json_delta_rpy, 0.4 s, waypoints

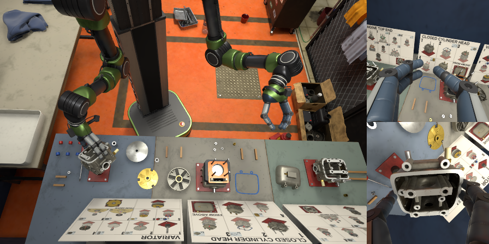R 370 -428 235, 63 -2 -78, 68 50 54, 111, tips 0 -65 146, 12 64 147, -12 63 148. L 657 222 386, 85 -33 -41, -37 -93 -1, 18, tips 0 18 146, 12 -17 147, -12 -17 146. Base. Camera 740 -253 1080, -34 23 -91, 48 88 4

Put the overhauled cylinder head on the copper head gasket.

{"right": {"position": {"x": 37.3, "y": 66.5, "z": -13.5}, "rotation": {"roll": 14.3, "pitch": -8.0, "yaw": -24.2}, "grip": 0.76, "thumb": {"thumb_x": 0.0, "thumb_y": 34.9, "thumb_z": 1.9}, "index": {"index_x": 0.0, "index_y": -27.1, "index_z": 2.6}, "middle": {"middle_x": 0.0, "middle_y": -26.8, "middle_z": 2.3}}, "left": {"position": {"x": -0.4, "y": 0.3, "z": 0.3}, "thumb": {"thumb_x": 0.0, "thumb_y": -0.1, "thumb_z": 0.0}, "index": {"index_x": 0.0, "index_y": 0.1, "index_z": 0.0}, "middle": {"middle_x": 0.0, "middle_y": -0.1, "middle_z": 0.0}}, "base": {"forward": 0.0, "left": 0.2, "turn_left": 0.0}}
